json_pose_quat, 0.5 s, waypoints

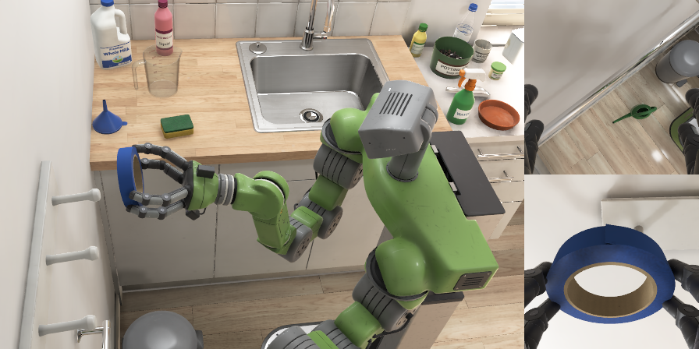R 584 47 1401, 97 -5 22, 5 100 0, 96, tips 19 -57 147, 18 55 147, -18 56 147, -18 -58 147. L 632 415 1145, 37 -25 -90, -62 -78 -4, 126, tips 18 74 147, 18 -74 147, -18 -74 147, -18 74 147. Camera 543 795 2223, -17 -66 -73, -98 16 9
{"right": {"position": [0.584, 0.047, 1.401], "rotation": [0.782, 0.016, 0.623, -0.017], "gripper": 0.096, "thumb": [0.019, -0.057, 0.147], "index": [0.018, 0.055, 0.147], "middle": [-0.018, 0.056, 0.147], "ring": [-0.018, -0.058, 0.147]}, "left": {"position": [0.632, 0.415, 1.145], "rotation": [0.055, 0.917, -0.327, 0.221], "gripper": 0.126, "thumb": [0.018, 0.074, 0.147], "index": [0.018, -0.074, 0.147], "middle": [-0.018, -0.074, 0.147], "ring": [-0.018, 0.074, 0.147]}}

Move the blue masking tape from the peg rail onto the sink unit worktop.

{"right": {"position": [0.550, -0.138, 1.339], "rotation": [0.690, 0.106, 0.709, -0.099], "gripper": 0.081, "thumb": [0.018, -0.039, 0.148], "index": [0.018, 0.025, 0.146], "middle": [-0.018, 0.029, 0.147], "ring": [-0.018, -0.029, 0.147]}, "left": {"position": [0.632, 0.414, 1.146], "rotation": [0.054, 0.917, -0.328, 0.221]}}
